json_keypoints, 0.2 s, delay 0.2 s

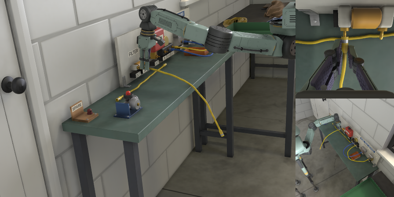R 819 198 884, 17 0 -99, 0 -100 0, 12. Base. Camera -22 1708 1361, 46 -82 -35, -88 -46 -9
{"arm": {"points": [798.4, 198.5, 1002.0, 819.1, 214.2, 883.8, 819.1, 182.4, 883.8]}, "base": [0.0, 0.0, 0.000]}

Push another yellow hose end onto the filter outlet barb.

{"arm": {"points": [803.3, 198.4, 1002.2, 824.6, 208.6, 884.1, 824.6, 188.2, 884.1]}, "base": [0.1, 0.0, 0.000]}
